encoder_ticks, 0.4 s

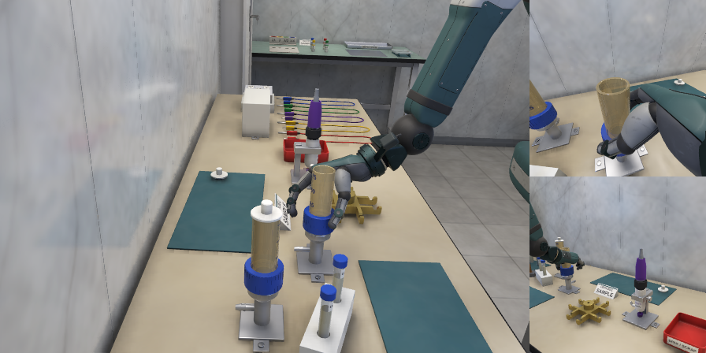R joints -16 30 130 -35 59, 577 192 108, 31 63 -71, 89 -45 -1, 67, tips 15 4 124, 21 86 125, 4 86 125. Torso joints 588. Base. Camera 592 935 514, 9 -91 -41, -99 -12 4
1860,2393,3522,1648,2720,67,15,4,124,21,86,125,4,86,125,588,0,0,2048

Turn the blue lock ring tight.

1840,2378,3556,1624,2719,62,15,8,124,21,85,125,4,86,125,588,0,0,2048
